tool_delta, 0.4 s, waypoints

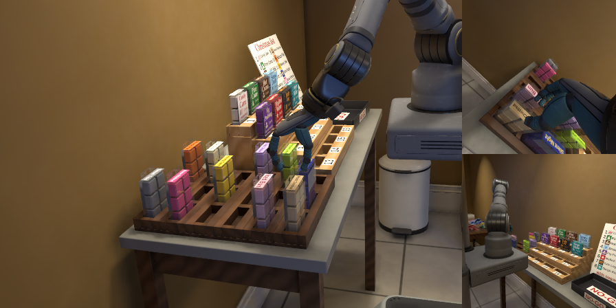R 86 327 867, 0 100 1, -93 0 37, 34, tips 13 16 104, 17 63 105, 4 63 106. Base. Camera 1259, -3 32 95, 100 10 0

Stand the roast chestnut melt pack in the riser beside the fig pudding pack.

R499500551501501500501t500501500i500500500m500499500 B500500500
